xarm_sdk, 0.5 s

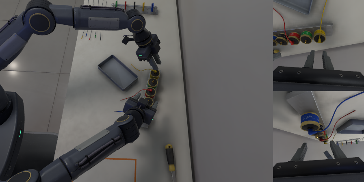R 693 185 96, 35 74 -57, -90 43 0, 66. L 732 344 121, 48 -23 -85, 44 90 0, 22. Camera 606 -188 883, 5 46 -88, 100 2 7
right.set_servo_cartesian([693.0, 185.5, 95.9, -179.8, 54.9, -115.3])
right.set_gripper_position(513)
left.set_servo_cartesian([732.1, 344.4, 121.0, 179.9, 32.3, 154.1])
left.set_gripper_position(173)

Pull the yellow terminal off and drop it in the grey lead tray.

right.set_servo_cartesian([699.4, 195.9, 57.8, -179.8, 54.8, -114.4])
right.set_gripper_position(467)
left.set_servo_cartesian([730.9, 344.5, 80.5, 180.0, 32.3, 154.7])
